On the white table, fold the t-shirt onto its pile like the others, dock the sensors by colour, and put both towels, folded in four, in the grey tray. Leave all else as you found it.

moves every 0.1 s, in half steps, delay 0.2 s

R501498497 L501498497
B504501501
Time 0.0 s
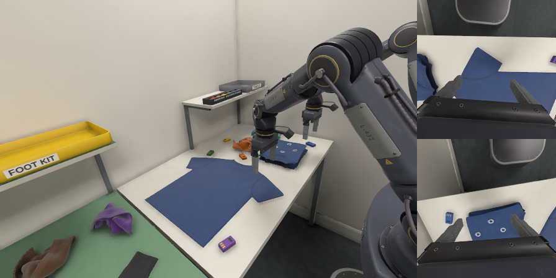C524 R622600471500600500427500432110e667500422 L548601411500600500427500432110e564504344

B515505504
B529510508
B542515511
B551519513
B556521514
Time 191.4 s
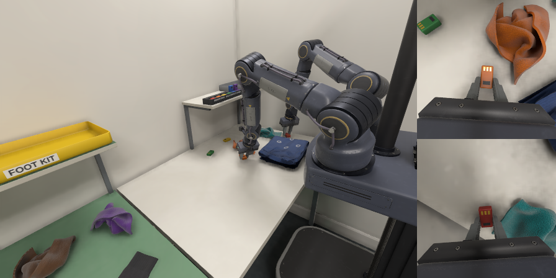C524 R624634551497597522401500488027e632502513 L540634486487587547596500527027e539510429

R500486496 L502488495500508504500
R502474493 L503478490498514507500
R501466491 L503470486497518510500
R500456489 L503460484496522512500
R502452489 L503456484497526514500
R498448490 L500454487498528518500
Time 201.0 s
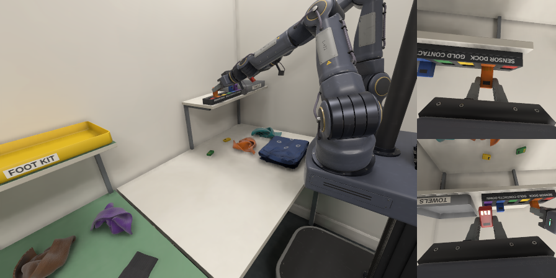C524 R558530529436557551438499422027e650457458 L508540509435548559433499426027e596478424

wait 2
L502502495
L502504495
L502508495
L502510495
L502512495
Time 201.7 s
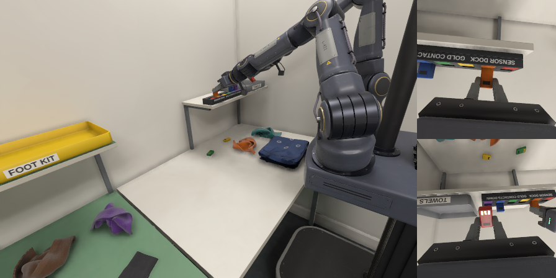C524 R558530529436557551438499422027e651457458 L508541509435547559433499426027e596479425

L502512495
L502510495
L502506495
hold
L502502495
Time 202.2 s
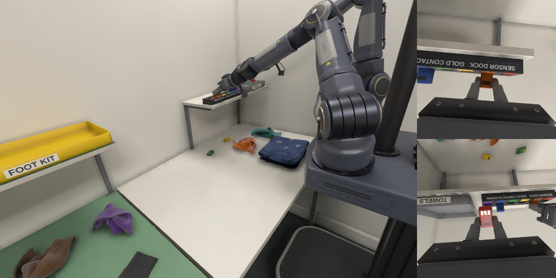C524 R558530529436557551438499422027e651457458 L508544509435547559433500426027e597480426

hold
hold
L500500496
L500500496497500499510
L500500496497500499508
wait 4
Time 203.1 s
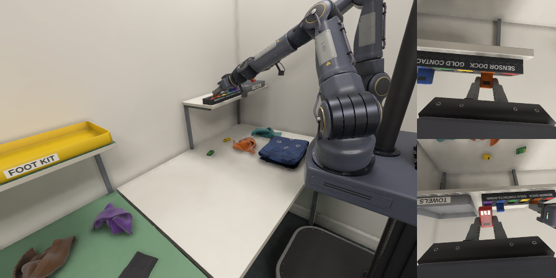C524 R558530529436557551438499422027e650457458 L508544509435548558433499426035e596480426

hold
hold
L504494494
L509492490
L516486486
L521480482
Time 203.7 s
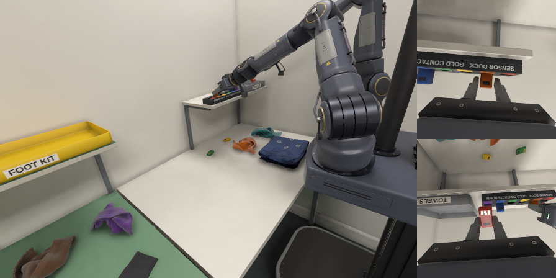C524 R558530529436557551438499422027e650457458 L508543509435549558433499426035e597479425

L523476476
R500498496 L523474475
R498498494503500501500 L516476475
R495498491503500503500 L507476474500500500503
R486502486507502506500 L494474468
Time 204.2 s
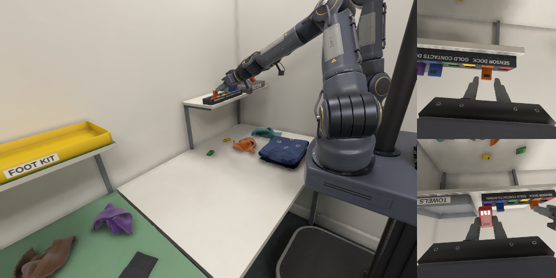C524 R558530529435557551438500422027e650457458 L514538504435548559433499426035e601474419

R480502482510502509500 L484474463500500500504
R476502477511502513500 L476476460
R474500476512502515500 L474478459
R473502474514502516500 L472482459
R472500472514500516500 L471486462500502500500
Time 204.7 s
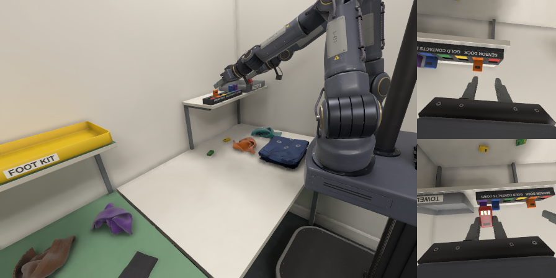C524 R553531525432547556437500423027e641458449 L510532495435549559433499426039e598468411

R472500472514500514500 L471492468499508498500
R473500474514502514500 L476494475499514498503
R471502473514502516500e433526446 L476494475497516499500
R472502472514502516500e435530445 L476496475497516499500
R472500470514500516500e438534448 L474496476497518499500
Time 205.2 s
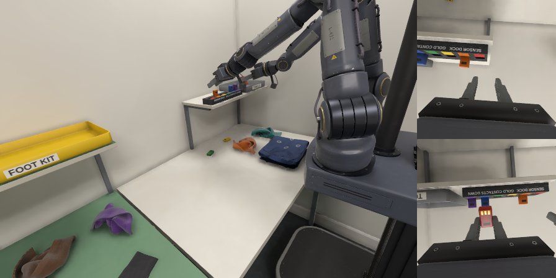C524 R545531518427530561436501423027e625462437 L503530487440550563427499432042e584462400

R472500472512500515500 L474496476497518497500
R470500471512502515500 L474496476497518497500
R470500471512502515500 L475496477497518499500
R472500472514502516500 L475496479499516498500
R472500472514502516500 L475494479499516498500
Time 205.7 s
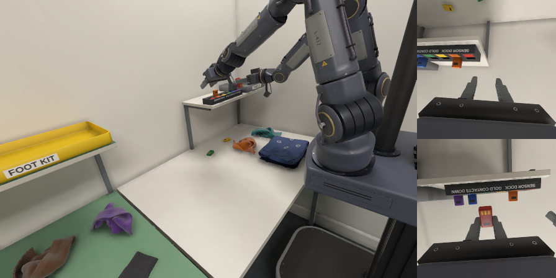C524 R537532510425511565435501424027e611471424 L495530481453553571416498445042e562461382

R470500471514500514500 L474496482497518497500
R469500469511500513500 L471496481497518497500
R465500470509500512500 L470498483497518499500
R460500468508502510500 L471498485499518498503
R456500467508502510500e474552459 L469498486499518498500
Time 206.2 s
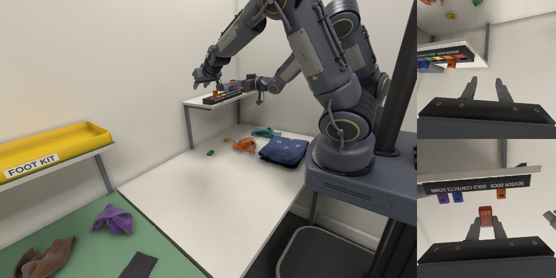C524 R529532504425497566434501425027e602483413 L487529476463555575410499457042e543469367

R452502469507500508500e475552462 L468498484497518499500
R451500471507500508500 L470498488497516499500
R450498476507500508500 L473496491499514498500
R452500480507500508500 L481498494499510498500
R456502486507500508500 L490498495499506498500
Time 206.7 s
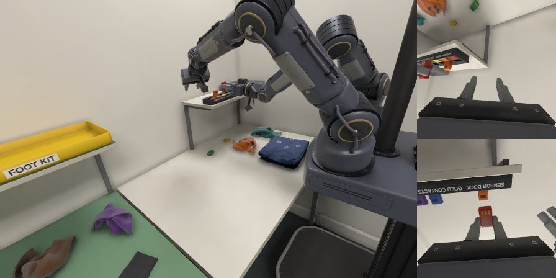C524 R516533496426486566434501425027e596495404 L479529473476557579404500471045e530480359

R464502494507500508500 L500498500498504501500
R469504503507500508500
R468506518505502507500
R466510530 L502500499
R471512530
